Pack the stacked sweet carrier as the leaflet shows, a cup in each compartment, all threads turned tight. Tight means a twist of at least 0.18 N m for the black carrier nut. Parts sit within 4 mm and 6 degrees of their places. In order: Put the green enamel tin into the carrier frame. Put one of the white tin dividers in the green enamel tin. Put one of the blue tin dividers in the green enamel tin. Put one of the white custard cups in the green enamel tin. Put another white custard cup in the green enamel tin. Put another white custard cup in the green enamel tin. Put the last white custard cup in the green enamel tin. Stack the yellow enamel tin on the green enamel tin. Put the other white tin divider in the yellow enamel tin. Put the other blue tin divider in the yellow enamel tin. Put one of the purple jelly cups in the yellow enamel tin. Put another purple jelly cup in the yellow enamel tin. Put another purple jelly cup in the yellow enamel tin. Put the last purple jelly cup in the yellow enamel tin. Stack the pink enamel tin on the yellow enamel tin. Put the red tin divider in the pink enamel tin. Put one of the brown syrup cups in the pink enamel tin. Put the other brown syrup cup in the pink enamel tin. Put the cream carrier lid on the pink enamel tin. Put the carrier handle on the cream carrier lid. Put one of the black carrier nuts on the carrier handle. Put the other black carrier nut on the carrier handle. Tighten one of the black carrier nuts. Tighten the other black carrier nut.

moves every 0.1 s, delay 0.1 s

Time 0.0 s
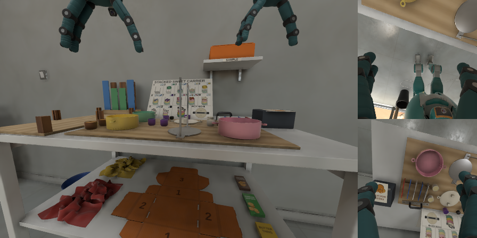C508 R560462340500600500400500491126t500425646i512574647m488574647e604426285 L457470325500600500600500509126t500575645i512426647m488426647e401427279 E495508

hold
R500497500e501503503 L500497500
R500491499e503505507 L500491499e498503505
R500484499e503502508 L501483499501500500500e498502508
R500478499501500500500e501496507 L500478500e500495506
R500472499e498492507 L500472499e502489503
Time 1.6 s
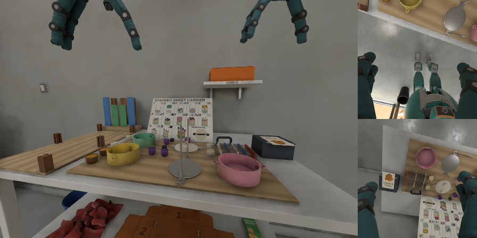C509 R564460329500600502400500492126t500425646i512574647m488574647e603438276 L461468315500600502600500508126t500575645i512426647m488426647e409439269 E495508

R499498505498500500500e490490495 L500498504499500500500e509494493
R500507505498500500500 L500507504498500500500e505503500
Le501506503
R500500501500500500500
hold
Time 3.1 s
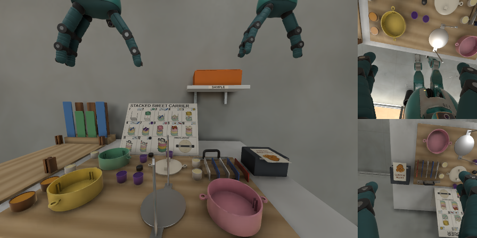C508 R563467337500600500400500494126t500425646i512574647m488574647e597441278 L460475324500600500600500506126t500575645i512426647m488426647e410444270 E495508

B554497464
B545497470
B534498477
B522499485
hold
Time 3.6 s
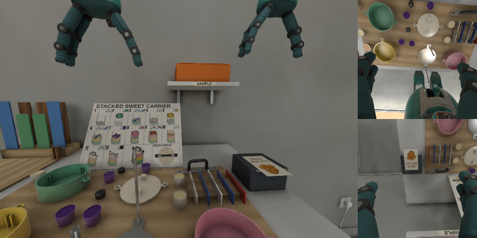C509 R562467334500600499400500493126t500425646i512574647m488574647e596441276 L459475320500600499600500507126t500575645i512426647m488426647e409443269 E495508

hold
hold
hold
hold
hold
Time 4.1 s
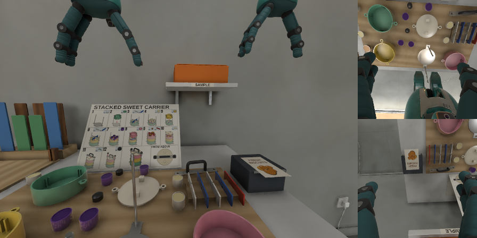C509 R561467333500600500400500493126t500425646i512574647m488574647e596441277 L458475319500600500600500507126t500575645i512426647m488426647e409443270 E495508

hold
hold
hold
hold
E500502
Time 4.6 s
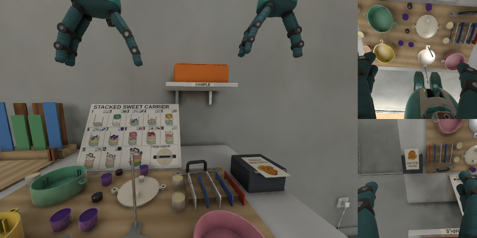C508 R564466332500600500400500491126t500425646i512574647m488574647e600441277 L461474316500600500600500509126t500575645i512426647m488426647e413443267 E495508

E503519
E508547
E514577
E517594
E516591
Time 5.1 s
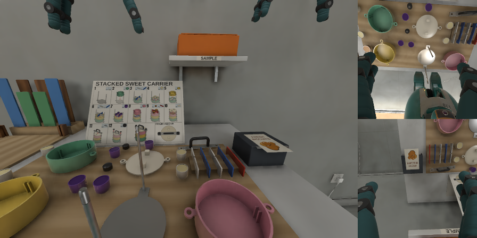C518 R563463333500600500400500494126t500425646i512574647m488574647e598438276 L461471321500600500600500505126t500575645i512426647m488426647e410440273 E497521

E511567
hold
hold
hold
hold
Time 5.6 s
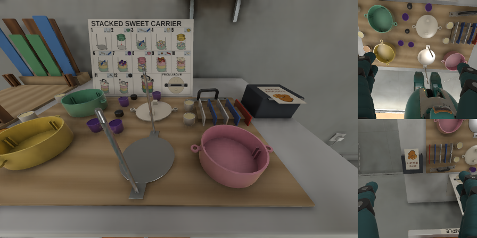C536 R569454329500600500400500500126t500425646i512574647m488574647e599428270 L465462323500600500600500500126t500575645i512426647m488426647e412430278 E500537

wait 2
R500499499 L499501500
R499496497 L494508502500497500500e494499497
R498494495 L487517505500493500500e488500495
R497502491e507494492 L478529508500489500500e482507495
R497516487e515496486 L471539511500485500500
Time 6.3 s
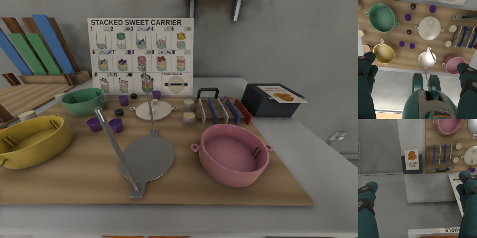C537 R566453327500600500400500500126t500425646i512574647m488574647e598428269 L459468324500600500600500507126t500575645i512426647m488426647e408431276 E500537

R496531482e522499482 L467544513500482500500
R495542478500500500500e525506482 L466547514500482500500
R494549475e525514485 L465550513500482500500
R493548474e522515486 L465546514501481500500
R493551474500500500500e519516488 L465549513500481501500
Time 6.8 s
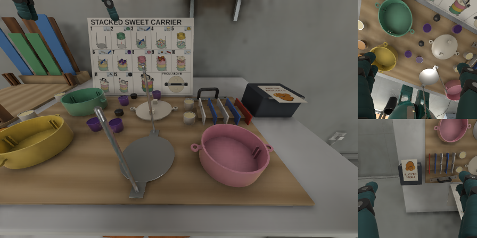C536 R565475315500600500400500500126t500425646i512574647m488574647e613430260 L441495332501600500590500543126t500575645i512426647m488426647e396443274 E500537

R494550475 L465549513500481501500e487526497
R495545478 L465548514501481500500
R495538481 L466548514501482500500
R496526486 L470542512501485501500
R498518491 L477538508500488501500
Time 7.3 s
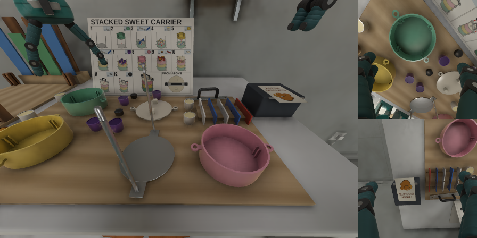C536 R562496304500600500400500500126t500425646i512574647m488574647e619437257 L424518339500600500572500569126t500575645i512426647m488426647e391454273 E500537

R499509496 L485529505500492500500
L492520503500495500500
R500500500 L496511502
hold
hold
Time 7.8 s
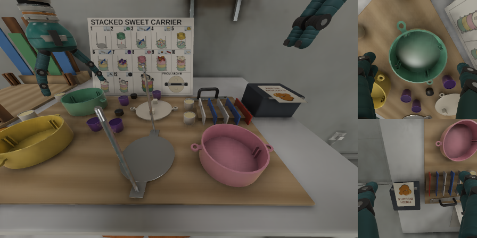C536 R562500302500600500400500500126t500425646i512574647m488574647e620438256 L418530342500600500564500577126t500575645i512426647m488426647e392461273 E500537

hold
L503505498
L506512497
L505517497
L502517499
L500516500
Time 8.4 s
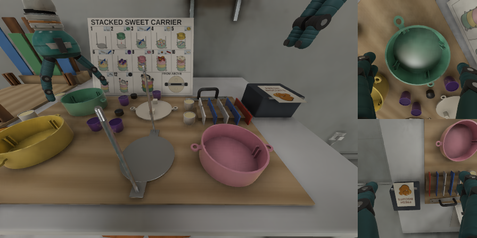C536 R562500302500600500400500500126t500425646i512574647m488574647e620438256 L420535341500600500564500576126t500575645i512426647m488426647e392463273 E500537

L500513500
L500507500
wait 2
Lt500496500i500504500m500504500
Lt500495500i500505500m500505500
Lt500495500i500505500m500505500
Lt500496500i500504500m500504500
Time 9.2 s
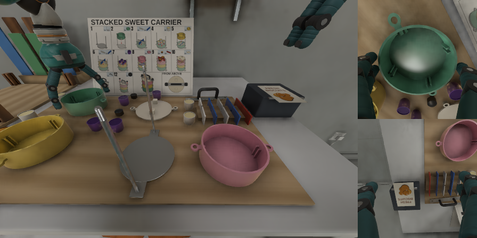C536 R562500302500600500400500500126t500425646i512574647m488574647e620438256 L420540341500600500564500576123t500571646i512430647m488430647e392466274 E500537

Lt500496500i500504500m500504500
Li500504500m500504500
Lt500497500i500504500m500504500
Lt500499501i500502501m500501501
Lt500491503i500507502m500506502
Lt500483504i500512503m500512503
L501498500t500480503i500515502m500515502
L503491498500501500500i500515502m500515502
L506481495500503500500
L515470488501509500500
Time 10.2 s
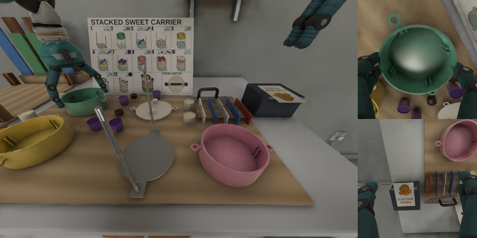C536 R562500302500600500400500500126t500425646i512574647m488574647e620438256 L421539340500600500565500576112t500566647i512436647m488436647e392465273 E500537

L525464481500516499500
L532463474499521500500
L536465470500524500500
L538465469500525500500
L539465469499525500500
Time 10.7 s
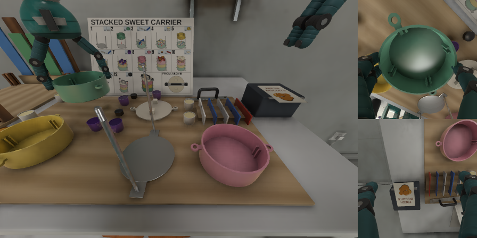C536 R562500302500600500400500500126t500425646i512574647m488574647e620438256 L435521329500600501585500553112t500566646i512436647m488436647e388455270 E500537

L539465469499524499500
L538466469499524499500e509481503
L538465469499525500500
L539466469500525500500
L541472467499526500500
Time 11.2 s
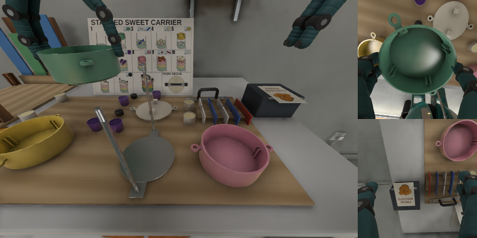C536 R562500302500600500400500500126t500425646i512574647m488574647e620438256 L455502312500600500600500508112t500566646i512436647m488436647e393445272 E500537

L542479466499527499500
L541490467500526499500
L537501469500524500500
L528513476499518500500
L519522485499512499500
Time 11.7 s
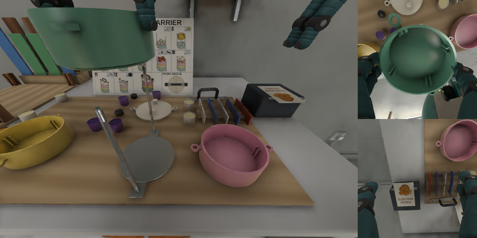C536 R562500302500600500400500500126t500425646i512574647m488574647e620439256 L477494294500600501592500460112t500566646i512436647m488436647e405442278 E500537

L509523493500506499500
L503519498
L501510499500500500500
L500504499
hold
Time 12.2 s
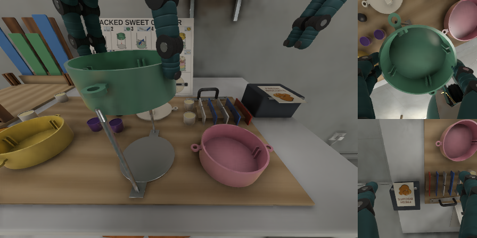C536 R562500302500600500400500500126t500425646i512574647m488574647e620438256 L483503290500600500586500450112t500566646i512436647m488436647e408447281 E500537

hold
hold
L499501500
L498503500
L497504500
L498504501
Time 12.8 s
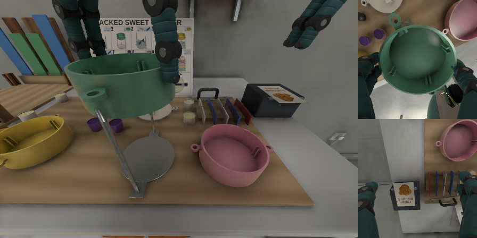C536 R562500302500600500400500500126t500425646i512574647m488574647e620439256 L482504289500600500586500450112t500566646i512436647m488436647e408448281 E500537

L499505501
L500505500
L500505499e501499500
L500505499
L500505500
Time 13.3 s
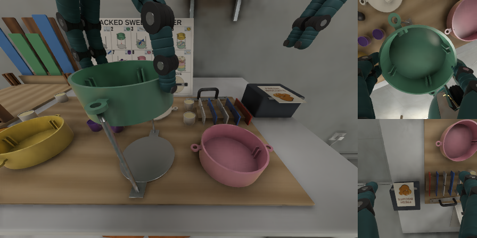C536 R562500302500600500400500500126t500425646i512574647m488574647e620439256 L482507290500600500586500450112t500566646i512436647m488436647e407449281 E500537

L500505500
hold
hold
hold
L500509500
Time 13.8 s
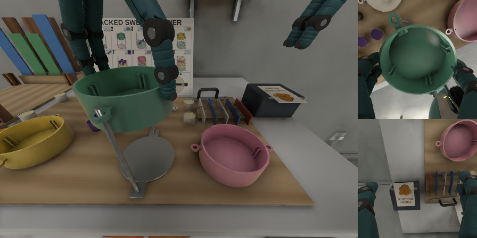C536 R562500302500600500400500500126t500425646i512574647m488574647e620438256 L481509289500600500586500450112t500566646i512436647m488436647e407449281 E500537

L500519500
L500526500
L500529500
L500531499
L499532499
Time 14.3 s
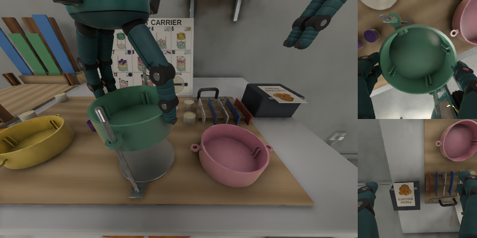C536 R562500302500600500400500500126t500425646i512574647m488574647e620439256 L482522290500600500587500450112t500566646i512436647m488436647e408458282 E500537

L500531500
L500529500
L500522500
L500515500i500516502
L500510500
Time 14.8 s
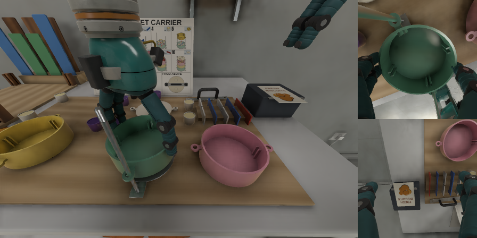C536 R562500302500600500400500500126t500425646i512574647m488574647e620438256 L481536290500600500587500450112t500566646i512436647m488436647e408466283 E500537

L500508499
L500504500
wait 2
Lt500491502i500508502m500507502
Lt500499500i500500501m500500501
Lt500501500i500498500m500498500
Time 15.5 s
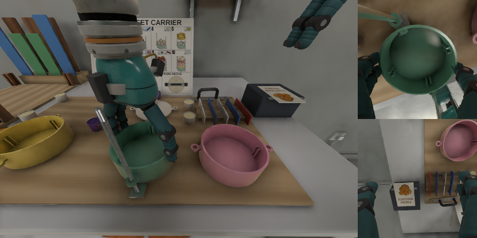C536 R562500302500600500400500500126t500425646i512574647m488574647e620439256 L481539290500600500587500450115t500567646i512435647m488435647e408467283 E500537

Lt500503500i500498500m500498500
Lt500504500i500497500m500497500
Lt500504501i500493500m500493500
Lt500506500
Li500496500
Lt500502499m500498499
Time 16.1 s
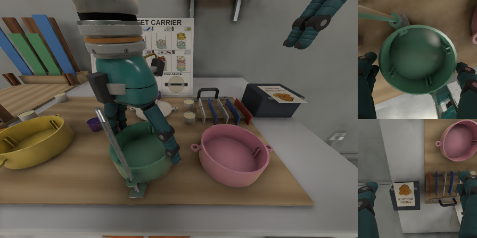C536 R562500302500600500400500500126t500425646i512574647m488574647e620439256 L481539290500600500587500450126t500574646i512427647m488427647e408467283 E500537

Li500499500
L500497500
L500490501
L501484503500499501500
L502482506500498501500
L503481510500498501500e504486502
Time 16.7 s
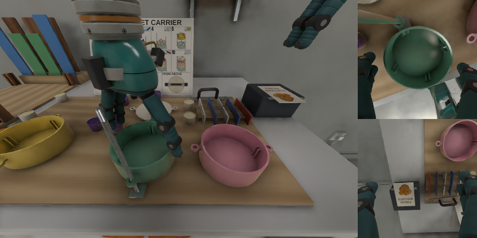C536 R562500302500600500400500500126t500425646i512574647m488574647e620438256 L482534290499600500587501451126t500575645i512426647m488426646e409465283 E500537

L503479512500497500500e504484502
L503483510500497500500
hold
L500498501
L500500500
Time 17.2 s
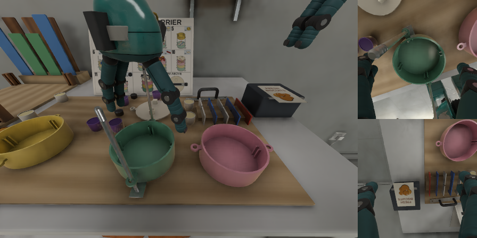C536 R562500302500600500400500500126t500425646i512574647m488574647e620438256 L483526295499600500589501454126t500575645i512426647m488426646e410459284 E500537

hold
L500496500t500491500i500509500m500509500
L500489501t500488500i500512500m500513500
L501482501t500488500m500512500
L502477501500499500500t500491500i500510499m500511500
L502472502t500493500i500510500m500512500
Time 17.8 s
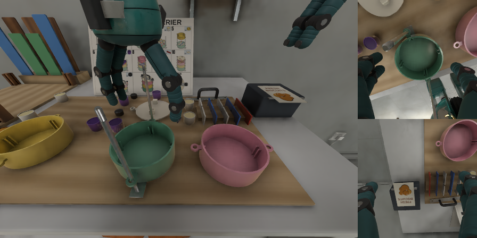C536 R562500302500600500400500500126t500425646i512574647m488574647e620438256 L483521295499600500589501454107t500563646i512437647m488439647e410457283 E500537

L503467503500499500500t500494500i500511500m500512500
L505468506500498501500t500495500i500511500m500512500
L510474510500496501500t500494500i500511500m500512500
L514481513500495501500t500493500i500511500m500512500
L518486517500493501500t500492500i500511500m500512500
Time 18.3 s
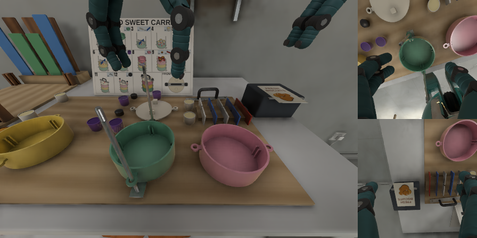C536 R562500302500600500400500500126t500425646i512574647m488574647e620438256 L487505298498600501591502459082t500554646i512453647m488456647e414448284 E500537

L521491520501492501500t500491500i500512500m500512500
L524497524501491501500t500491500i500512500m500512500
L525505525501490501500t500491500i500512500m500512500
L525516524501490501500t500491500i500512500m500512500
L524523523501491501500t500489500i500513500m500512500
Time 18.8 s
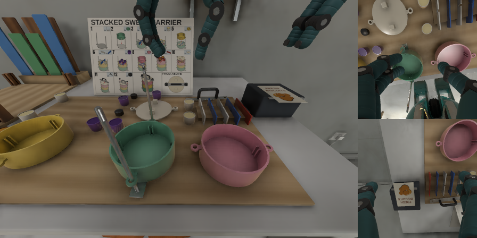C536 R562500302500600500400500500126t500425646i512574647m488574647e620438256 L499504310496600501597504474052t500541646i512470647m488473647e428447287 E500537

L523526523501491502500t500488500i500513500m500512500
L522528522501491501500t500487500i500512500m500506500
L521529521501492501500t500487500i500506500m500505500
L519529518501493501500t500487500i500504500
L516527516501494501500t500497499i500503499m500504499
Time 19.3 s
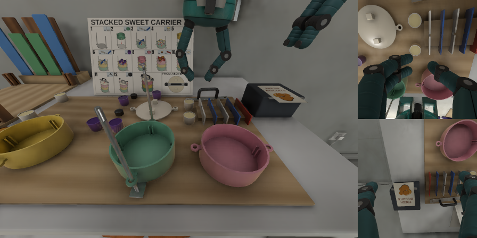C536 R562500302500600500400500500126t500425646i512574647m488574647e620438256 L511519323493600500599507490021t500523646i512485647m488485647e447455289 E500537

L513524513501495500500t500493497i500507498m500507498
L510521510501496500500t500497499i500502499m500501499
L508517508501497500500t500491498i500504499m500504499
L506514505501498500500t500488496i500507497m500507497
L503510503t500500501i500497501m500497501
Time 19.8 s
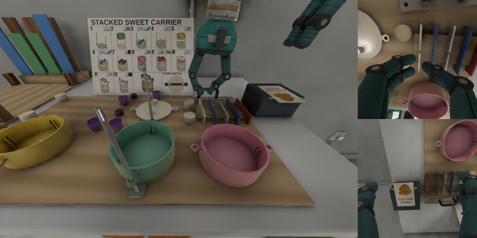C536 R562500302500600500400500500126t500425646i512574647m488574647e620438256 L517530329493600500600507499007t500514644i512490646m488490645e460463287 E500537

L501505501500499500500t500503502
Li500494502m500494502
hold
hold
L500506496
L499513492
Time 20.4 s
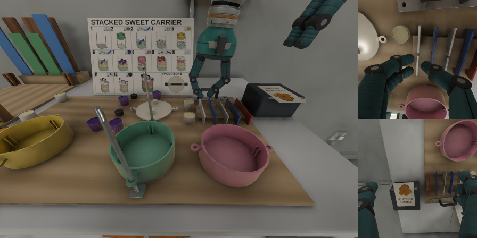C536 R562500302500600500400500500126t500425646i512574647m488574647e620438256 L518532329492600500600508500010t500515645i512487647m488487646e462465286 E500537

L499518492
L499519494
L499518496
L500514499
L500508500
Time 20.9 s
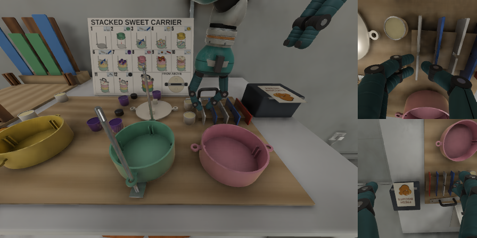C536 R562500302500600500400500500126t500425646i512574647m488574647e620438256 L517542326492600500600508500010t500515645i512487647m488487646e460470286 E500537

hold
hold
Lt500496500i500504500m500503500
Li500505500m500504500
Lt500495500m500504500
Lt500495500i500505500m500504500
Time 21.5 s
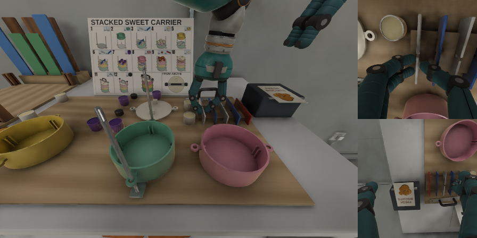C536 R562500302500600500400500500126t500425646i512574647m488574647e620438256 L517543326492600500600508500004t500512645i512490647m488489646e460470286 E500537

Lt500496500i500505500m500504500
Lt500501500i500501500m500505500
Lt500496498i500504498m500503499
Lt500491495i500507496m500506497
L500499500t500486493i500510495m500508495
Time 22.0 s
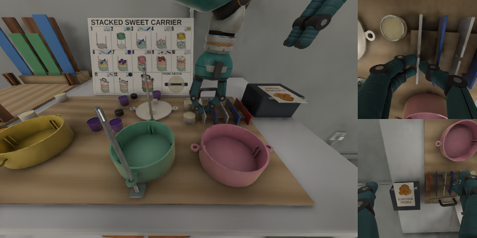C536 R562500302500600500400500500126t500425646i512574647m488574647e620438256 L517543326492600500600508500000t500510645i512493647m488492647e460470286 E500537

L500493499i500509496
L499485498
L496477496m500508497
L491470491t500488495
L483465482
